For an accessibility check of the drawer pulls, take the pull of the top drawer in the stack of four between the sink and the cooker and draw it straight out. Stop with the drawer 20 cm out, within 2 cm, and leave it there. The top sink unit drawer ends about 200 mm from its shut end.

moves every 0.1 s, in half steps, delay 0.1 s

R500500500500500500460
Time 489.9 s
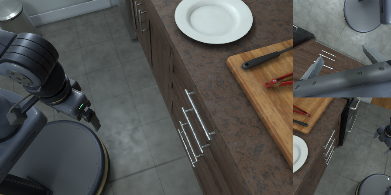C560 R450627306500600500411500546110e370546326

R507504501497498497460
R520510501490496494460
R534516503481494489460
R549524505475492483464
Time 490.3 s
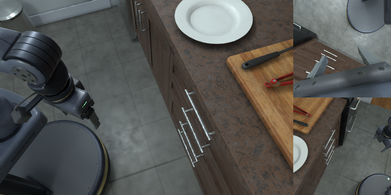C560 R453629307503600495410505544082e370546326

R559526506473490479500
R561528505473488476500
R561528505474486475500
R560526507475484473500
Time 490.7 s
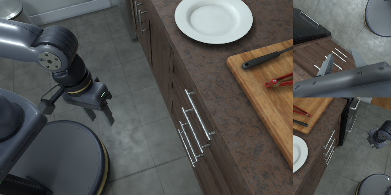C560 R465635308520595476410527533050e374547328

R563526510478482473500
R565526511481480473500
R565526511485478471500
R563526512489476472500
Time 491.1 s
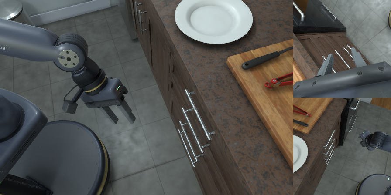C560 R479641310542584466414549514050e380548329

R564526515494476474500
R565528516498474472500
R565528516502472473500
R564528518507470477500
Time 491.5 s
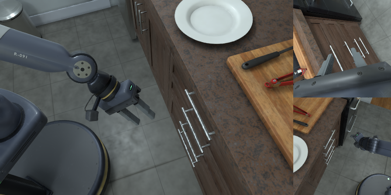C560 R494647314564572474425566497050e388551329

R562530520510468479500
R562530520513468482500
R560528520515470486500
R558528521516468487500
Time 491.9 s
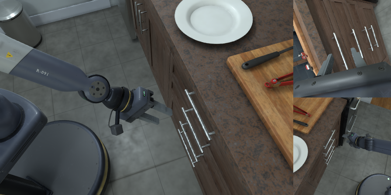C560 R507654318578563496437577486050e400556326

R551526520518470492500
R544522517515474495500
R532516512511480496500
R522512508508486497500
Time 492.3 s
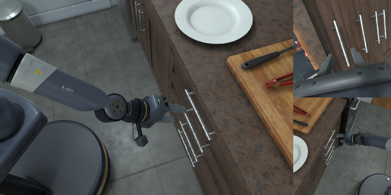C560 R518660323579558520444581483050e412564321

R512506505
R504502501501498498500
hold
hold
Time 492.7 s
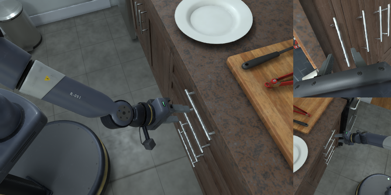C560 R520662324579556525446583483050e415567319

R499498502
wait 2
R497496500
hold
R499498502
hold
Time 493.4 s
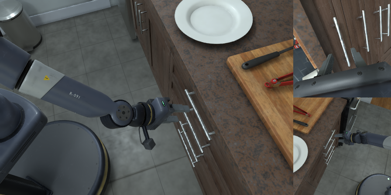C560 R520661324579556525446583483050e415567319

hold
R513512506
R531526513500500500490
R548540521
R557544523
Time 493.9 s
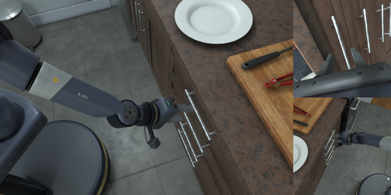C560 R525665326578556525446583483046e419570320

R553540522
R542532518498500499490
R528518508
R515508505500500500500
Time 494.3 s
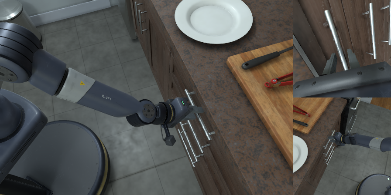C560 R536674330579557525446582482030e428580322

R506502502
hold
hold
R499498502500500500470
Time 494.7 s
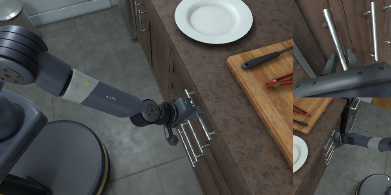C560 R537675330578557525446582482030e430582322

hold
hold
hold
hold
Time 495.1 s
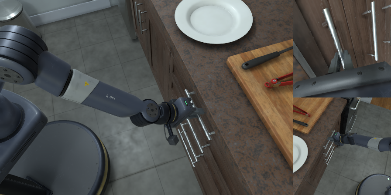C560 R537675331578557525446582483012e430582322

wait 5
R497498497
hold
hold
R490498496
R482498493
R469500489
R458500485
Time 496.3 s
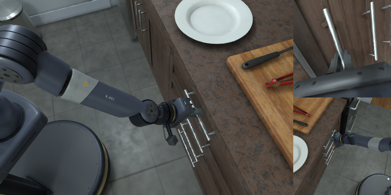C560 R536675330578557525446582483012e429582322

R443500480
R435500478
R424500474
R414500471
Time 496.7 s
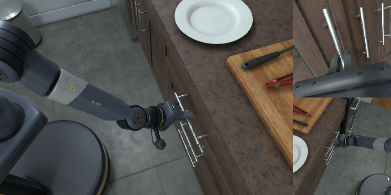C560 R526675327579556525446583483012e425576320

R406500469
R406500469
R413502470
R423502473
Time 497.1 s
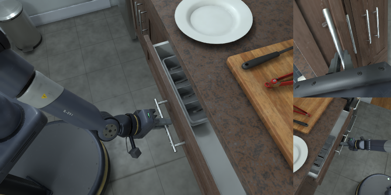C560 R507674321579556525447583483012e417569316

R436502476
R449502482
R464502487
R475502489
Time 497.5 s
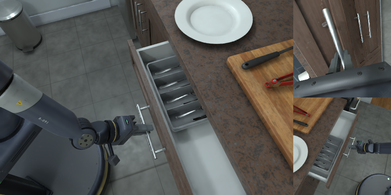C560 R493674316579556525447583483012e411565313

R485502493
R490502494
hold
R495502496
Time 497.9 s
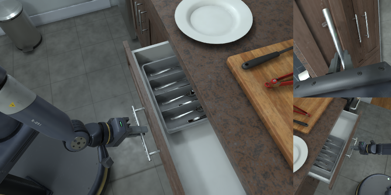C560 R489674315579556525447583483012e409564312

hold
hold
R500500500500500500500
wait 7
R500500500500500500538
R497500497
R495500496499500502500
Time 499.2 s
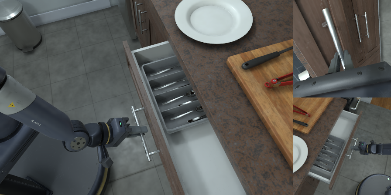C560 R489674315579556525447583483017e409564312

hold
hold
hold
hold
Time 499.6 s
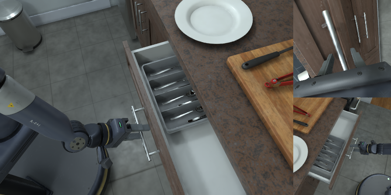C560 R489674315578557525446582483050e409564311

R497498500
R493496499
R483488496
R470478492
R454466486
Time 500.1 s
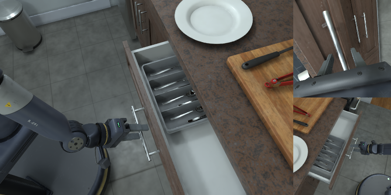C560 R488674314578557525446582483050e407563311

R443458483
R443460483
R454468486
R468478491
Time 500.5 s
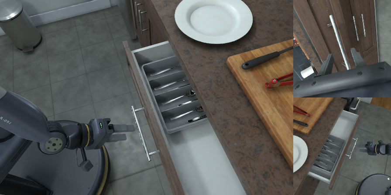C560 R476665311579557525446582483050e396556312

R481486494
hold
hold
hold
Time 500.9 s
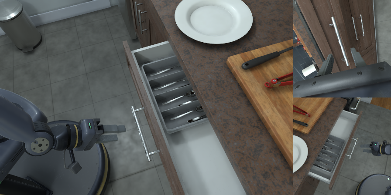C560 R471662309578557525446582483050e390553312

hold
hold
hold
R502500501
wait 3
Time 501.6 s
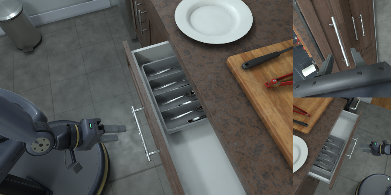C560 R471662309578557525446582483050e390553312

hold
hold
hold
hold
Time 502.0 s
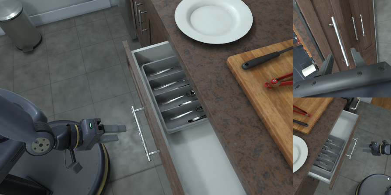C560 R471662309578557525446582483050e390553312

hold
hold
hold
hold
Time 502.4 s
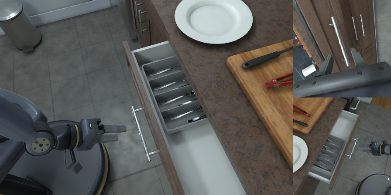C560 R471662309578557525446582483050e390553312

done
